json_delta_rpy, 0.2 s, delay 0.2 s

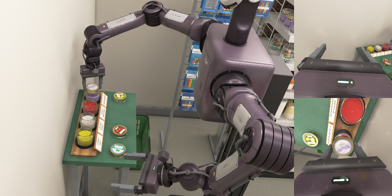R 575 -314 92, 0 0 -100, 92 40 0, 67. L 382 324 252, 94 -22 -27, -22 -98 2, 110. Base. Camera 373 943 1003, -5 -80 -60, -99 -3 11

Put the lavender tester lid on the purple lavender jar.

{"right": {"position": {"x": -0.2, "y": -0.6, "z": -4.3}, "rotation": {"roll": -0.2, "pitch": 0.1, "yaw": -0.3}, "grip": 0.53}}
